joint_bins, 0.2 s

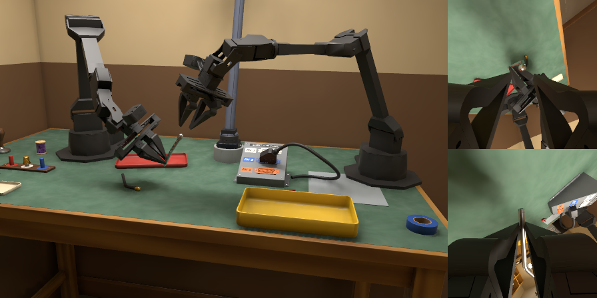R joints 39 7 129 81 38 -76, 294 -119 78, -1 78 -63, -77 40 50, 7. L joints 55 28 63 20 64 -80, 336 -42 189, -2 -53 -85, 76 -55 33, 30. Camera 1218 225 384, -94 -19 -27, -20 98 2

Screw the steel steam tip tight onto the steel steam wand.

128 128 128 124 129 130 0 128 127 129 128 128 128 116
